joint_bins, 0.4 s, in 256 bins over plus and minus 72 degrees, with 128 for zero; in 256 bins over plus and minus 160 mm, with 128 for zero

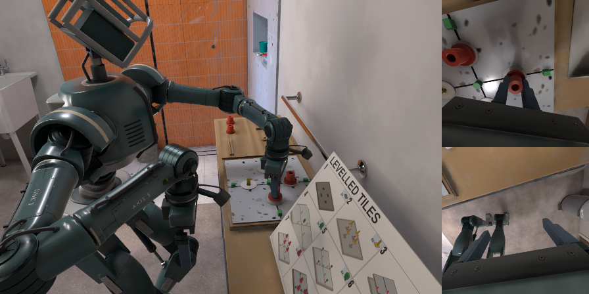R joints 64 75 -59 134 90 -99 48, 319 -286 128, -1 0 -100, 16 -99 0, 110. L joints 79 12 -84 73 79 -91 48, 515 19 61, -1 -1 -100, -22 -97 1, 25. Torso joints 367. Base. Camera 494 -785 635, -16 87 -46, 99 15 -5

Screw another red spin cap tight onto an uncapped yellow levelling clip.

128 128 128 128 128 128 128 255 132 128 122 128 133 132 44 39 127 128 128 128
